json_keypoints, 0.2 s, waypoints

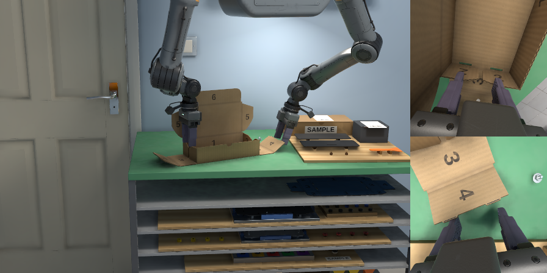R 364 -290 886, 15 23 -96, 98 -18 10, 64. L 360 127 922, 1 0 -100, -100 -1 -1, 50. Base. Camera -1400 851 1442, 88 -40 -25, -41 -91 0
{"right": {"points": [346.8, -317.8, 1001.8, 323.4, -282.1, 882.1, 405.4, -297.5, 890.8]}, "left": {"points": [359.0, 126.9, 1042.3, 325.0, 126.9, 922.1, 394.6, 127.7, 922.5]}, "base": [0.0, 0.0, 0.000]}

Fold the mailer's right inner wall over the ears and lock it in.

{"right": {"points": [346.5, -298.6, 1012.4, 324.2, -247.0, 898.4, 403.8, -273.0, 901.9]}, "left": {"points": [355.1, 128.2, 1034.7, 319.7, 128.1, 914.7, 390.0, 128.9, 914.6]}, "base": [0.0, 0.1, 0.000]}
